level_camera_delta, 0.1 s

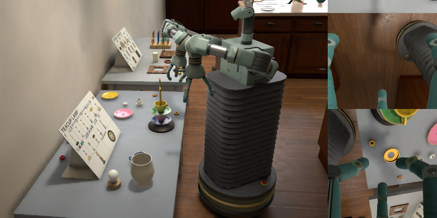R 50 693 1710, -17 98 13, -78 -22 58, 51, tips 0 -34 147, 29 17 146, -29 17 146. L 128 633 1356, 0 100 0, -40 0 92, 142, tips 0 82 147, 71 -41 147, -71 -41 147. Base. Camera 1704, -1 47 89, 100 3 0

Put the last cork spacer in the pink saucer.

R488535558497500496501t500500500i500500500m500500500 L500500500500500500500 B500500500
